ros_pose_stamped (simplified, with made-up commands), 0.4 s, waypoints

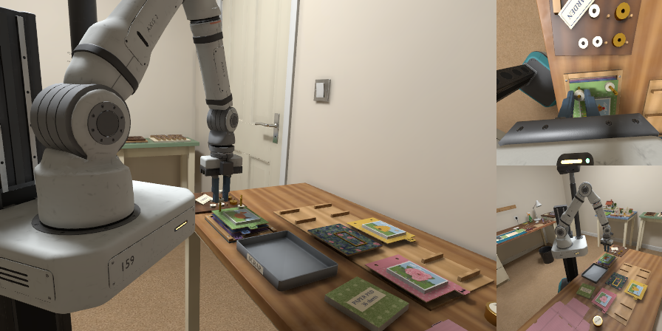R 129 403 72, 0 0 -100, 67 74 0, 19. Base. Camera 477 -403 363, -31 93 -22, 94 32 4
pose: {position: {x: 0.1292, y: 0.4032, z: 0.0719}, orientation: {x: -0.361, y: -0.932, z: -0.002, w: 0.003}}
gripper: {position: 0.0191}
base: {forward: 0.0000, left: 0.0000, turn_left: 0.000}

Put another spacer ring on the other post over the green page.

pose: {position: {x: 0.1289, y: 0.4030, z: 0.0648}, orientation: {x: -0.361, y: -0.933, z: -0.002, w: 0.002}}
gripper: {position: 0.0109}
